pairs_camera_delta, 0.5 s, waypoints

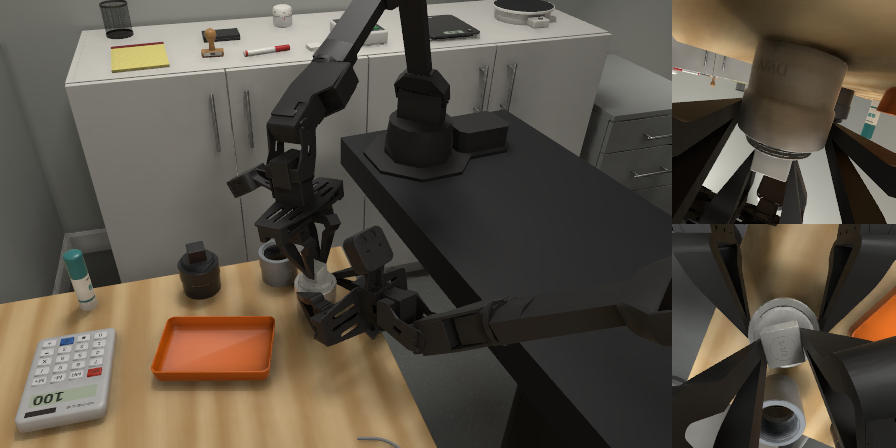R -32 59 788, 12 88 47, -53 45 -72, 24. L -25 88 800, -66 -19 73, -73 38 -56, 58. Camera 573, 0 -82 -57

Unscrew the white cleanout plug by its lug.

R: position x=+0 y=+0 z=-1 rotation rx=-7.4 ry=-52.4 rz=-27.5 grip=-4 | L: rotation rx=-0.2 ry=+0.0 rz=+0.2 grip=-4
